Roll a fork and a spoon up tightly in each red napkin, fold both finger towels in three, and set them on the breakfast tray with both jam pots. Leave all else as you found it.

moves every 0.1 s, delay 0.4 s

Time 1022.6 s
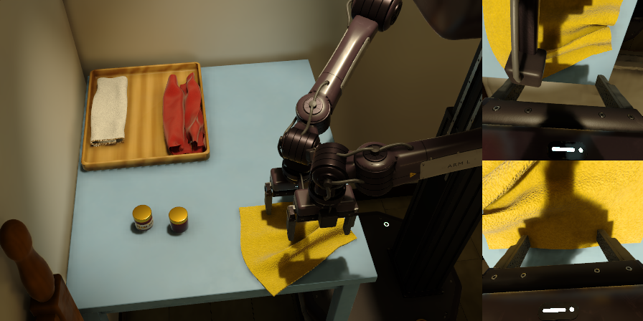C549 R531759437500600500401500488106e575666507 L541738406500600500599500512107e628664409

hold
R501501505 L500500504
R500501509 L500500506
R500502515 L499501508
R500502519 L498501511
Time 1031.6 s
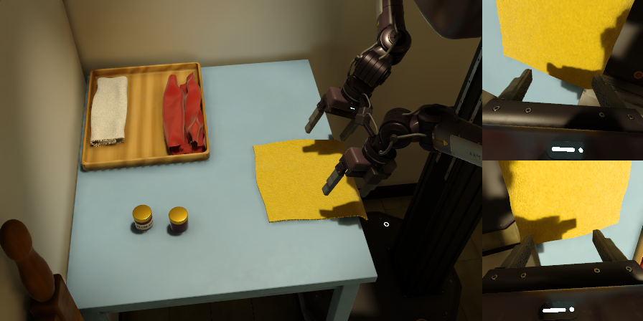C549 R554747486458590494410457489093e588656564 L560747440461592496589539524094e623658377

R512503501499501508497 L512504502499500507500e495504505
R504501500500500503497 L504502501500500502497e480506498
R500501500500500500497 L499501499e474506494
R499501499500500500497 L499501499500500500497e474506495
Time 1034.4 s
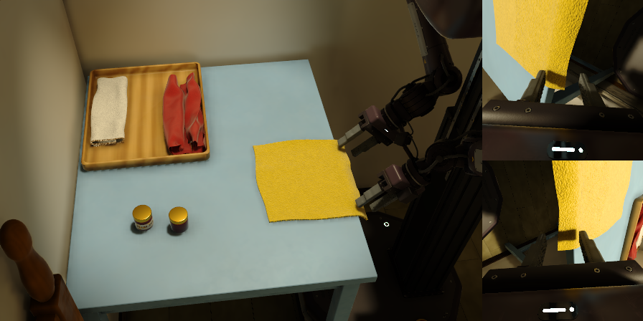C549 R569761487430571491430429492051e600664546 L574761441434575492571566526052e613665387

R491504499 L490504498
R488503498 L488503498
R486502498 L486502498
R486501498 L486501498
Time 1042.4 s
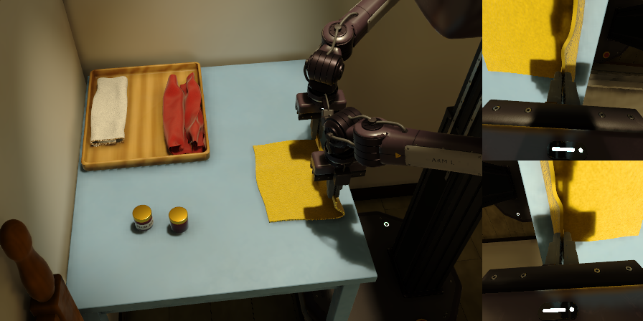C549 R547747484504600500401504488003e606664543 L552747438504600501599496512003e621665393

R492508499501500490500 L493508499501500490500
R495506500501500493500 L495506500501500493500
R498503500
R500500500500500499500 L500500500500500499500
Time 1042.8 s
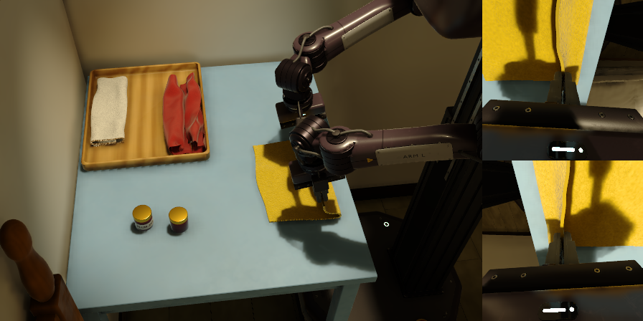C549 R542749484522597502403522489003e601668523 L547749438522597503597478512003e612668411

hold
hold
hold
hold
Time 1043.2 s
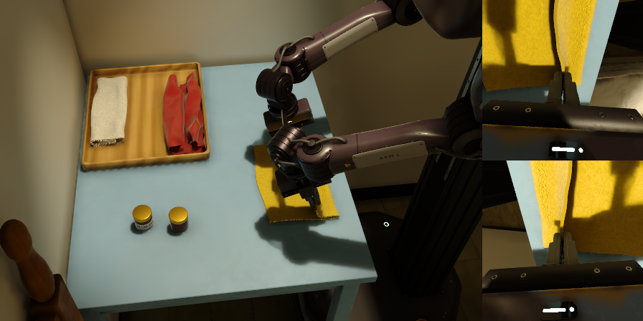C549 R539753483535593504407535489003e593669516 L544753438536593504593464511003e604669416

hold
hold
hold
R499500499
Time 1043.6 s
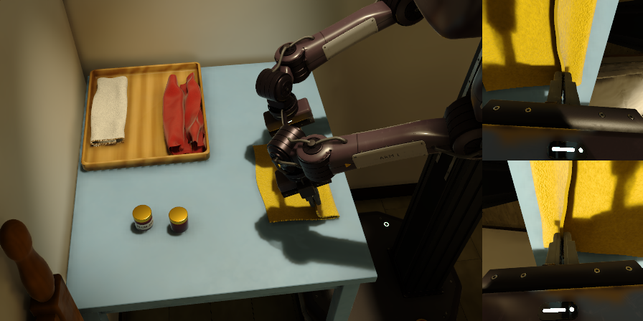C549 R539753483536593504407536489003e593669516 L544753437536593504593464511003e603669416

R497501499 L501501500
R496501499
R496500500 L500500500
R498500500 L500500500
hold
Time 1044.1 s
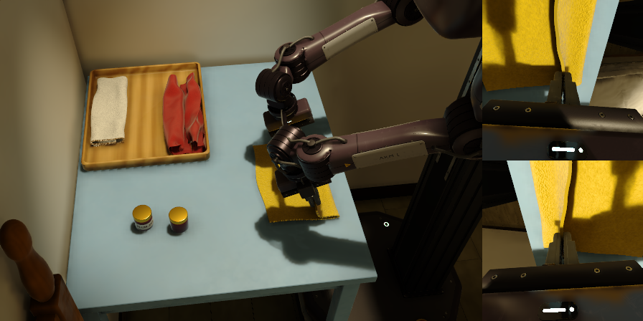C549 R538753483536593504407536489003e593669516 L544753437536593504593464511003e603669416

hold
hold
hold
hold
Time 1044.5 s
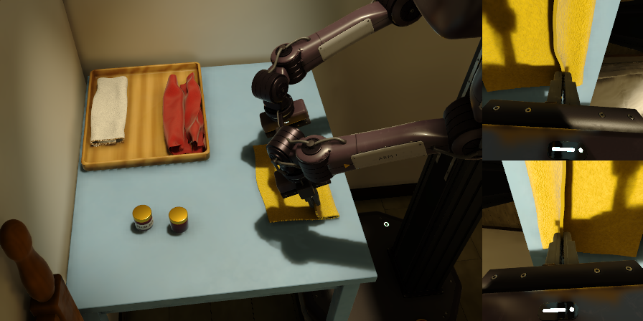C549 R537753483536593504407536489003e591669516 L543753437536593504593464511003e603669416

L502499500
hold
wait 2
R501499500500500500527 L501499500500500500527
hold
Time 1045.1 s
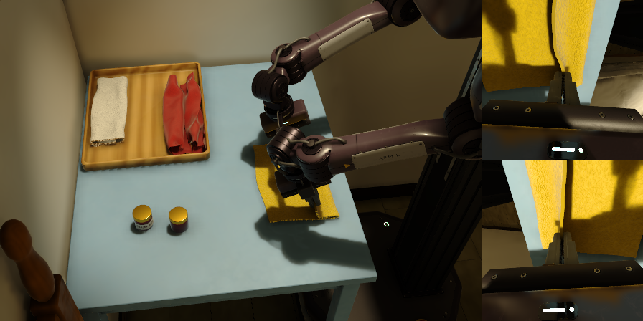C549 R537753483536593504407536489003e591669516 L544753437536593504593464511003e603669416

hold
L501500500
hold
hold
hold
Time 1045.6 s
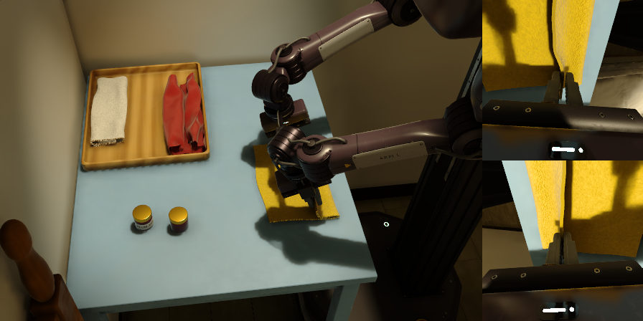C549 R537753483536593504407536489003e591669516 L544753437536593504593464511016e603669416

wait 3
R499498500500500502515 L498498500500500502516
R496497500500500504520 L495496500500500504520
R493496499500500506500 L492495499499500506500
R491495499499500508516 L488495499499500508515
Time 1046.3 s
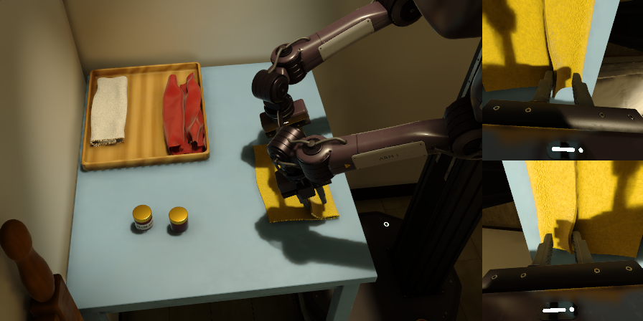C549 R537753483536593504407536489030e591669516 L544753437536593504593464511030e603669416

R489495498499500509500 L486495500499500510500
R488496497499500510500 L485496501499500510500
R489497497499500509500 L487497501499500508500
R492498498499500507500 L490498500499500507500
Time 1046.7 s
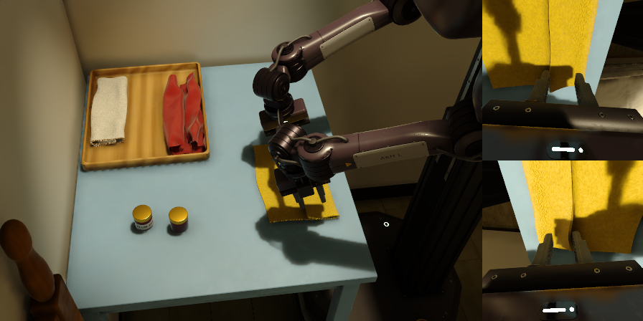C549 R535752483531595504406531489030e592669518 L541752437531595504594469511046e604669414

R496498499499500504497 L495499500500500504497
L499499500
R501499500500500500497 L501499501500500500497
hold
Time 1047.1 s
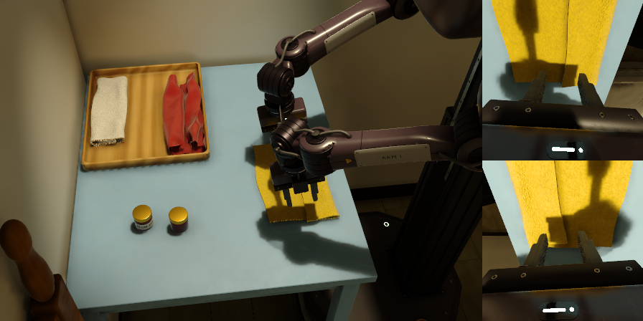C549 R530751482517598502402518488046e592669523 L535750437518598502598482511046e605669409

hold
hold
R495503497499500504497 L495503501500500504497
R490507495499500507500 L489507503499500507500
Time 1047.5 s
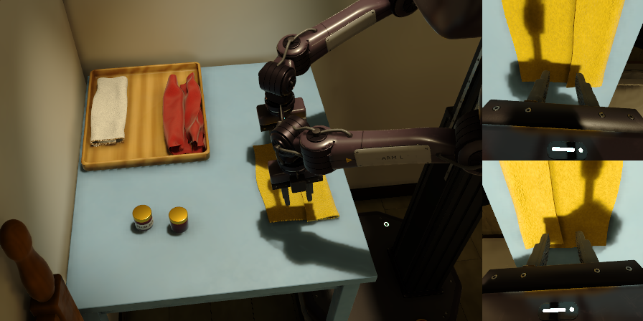C549 R528750481514599502402514488040e592669525 L534750437514599502598486511040e605669407

R487510494499500509497 L485509505499500509497
R486511494499500509500 L484510505499500509500
R491511497499500506496 L491511503499500506496
R498510499 L497510501
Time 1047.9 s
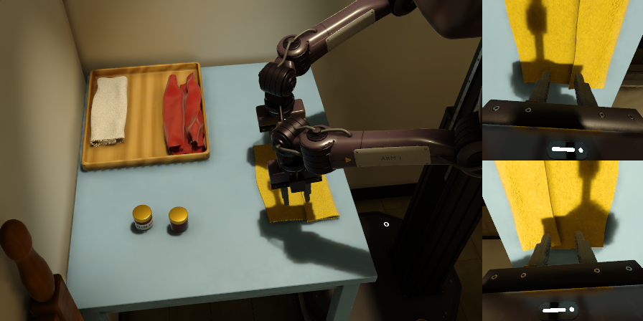C549 R527751480510599501401510488037e592669526 L532751438511599501599489511037e604669406

R501508500 L501509500
R501507500 L501508500
R501506500 L501506501
R501504500 L501504501
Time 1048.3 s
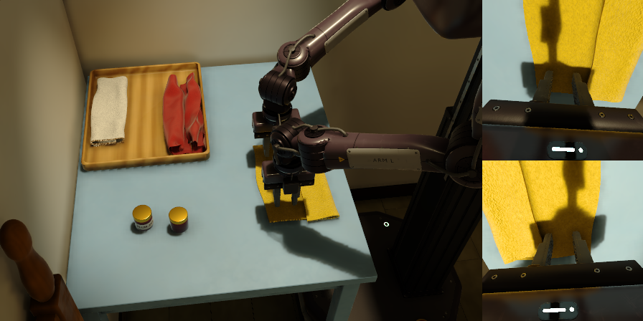C549 R522757479501600500401501488030e586668531 L527756439501600499599499512030e600668400

R501502500
hold
hold
R504502500 L504502501
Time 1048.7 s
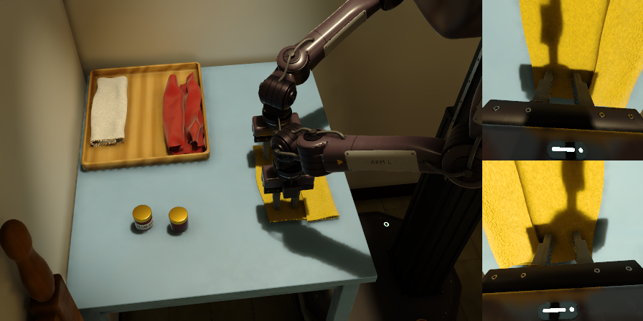C549 R522759479500600500401500488030e585668531 L526759439500600499599500512030e598668400

R508502500 L508502502
R514502501 L514502502
R518502503 L518502502
R519502503 L519502501
R519502503 L519502501
